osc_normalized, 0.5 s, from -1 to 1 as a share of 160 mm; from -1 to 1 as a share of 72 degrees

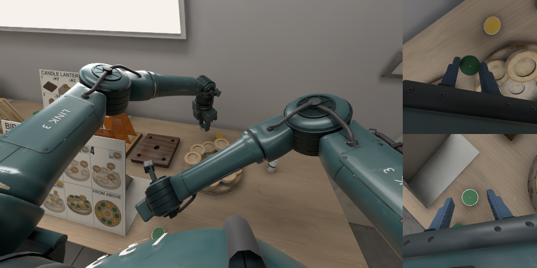R 289 199 65, 27 39 -88, 83 -56 1, 62. L 636 113 108, 19 3 -98, -66 -73 -15, 36. Base. Head 12 42. Camera 111 17 541, 72 15 -67, 20 -98 0

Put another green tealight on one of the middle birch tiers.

[-0.012, 0.021, -0.033, 0.008, -0.004, 0.000, -0.13, -0.238, -0.233, 0.014, 0.051, 0.125, -0.494, 0.55, 0.000, 0.000, 0.000, 0.000, 0.000]
